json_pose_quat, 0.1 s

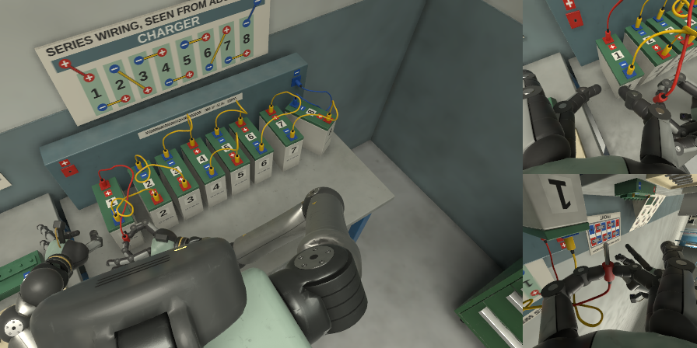R 533 36 944, 63 78 0, -78 63 -1, 9, tips 0 -16 128, 23 79 145, 0 11 130, -23 77 145. L 572 120 995, 72 -35 -60, -49 -87 -7, 25, tips 0 22 145, 23 -102 130, 0 -20 146, -23 -100 131. Base. Camera -35 -39 1918, 48 -31 -82, -51 -86 2
{"right": {"position": [0.533, 0.036, 0.944], "rotation": [0.638, -0.307, 0.638, 0.303], "gripper": 0.009, "thumb": [0.000, -0.016, 0.128], "index": [0.023, 0.079, 0.145], "middle": [0.000, 0.011, 0.130], "ring": [-0.023, 0.077, 0.145]}, "left": {"position": [0.572, 0.120, 0.995], "rotation": [0.081, 0.861, -0.243, 0.439], "gripper": 0.025, "thumb": [0.000, 0.022, 0.145], "index": [0.023, -0.102, 0.130], "middle": [0.000, -0.020, 0.146], "ring": [-0.023, -0.100, 0.131]}, "base": [0.000, 0.000, 0.000]}

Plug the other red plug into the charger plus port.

{"right": {"gripper": 0.000, "thumb": [0.000, -0.008, 0.124], "middle": [0.000, -0.002, 0.121]}, "left": {"position": [0.525, 0.097, 0.994], "rotation": [0.104, 0.860, -0.266, 0.423], "middle": [0.000, -0.020, 0.147], "ring": [-0.023, -0.103, 0.129]}}
